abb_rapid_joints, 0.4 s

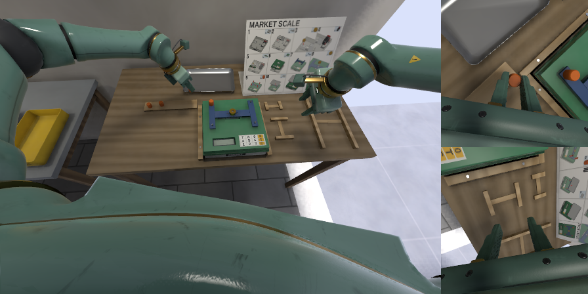R joints 105 46 -110 111 -129 77 -57, 514 -204 189, 34 3 -94, 91 26 33, 44. L joints 95 42 -111 81 -101 54 -17, 598 235 123, 29 -24 -93, -65 -76 -1, 20. Torso joints 355. Base. Camera 121 12 570, 44 8 -90, 19 -98 0
T_ROB_R: MoveAbsJ [104.9,45.8,-110.4,110.6,-129.2,76.7,-56.8], vmax, fine, tool0;
T_ROB_R: g_MoveTo 43.8;
T_ROB_L: MoveAbsJ [95.4,41.8,-111.4,80.8,-100.7,53.7,-16.6], vmax, fine, tool0;
T_ROB_L: g_MoveTo 19.9;
Set_torso [354.7];
Set_base [0.0,0.0,0.0];

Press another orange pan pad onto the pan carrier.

T_ROB_L: MoveAbsJ [97.3,32.3,-110.0,81.8,-102.4,57.0,-14.0], vmax, fine, tool0;
T_ROB_L: g_MoveTo 0.0;
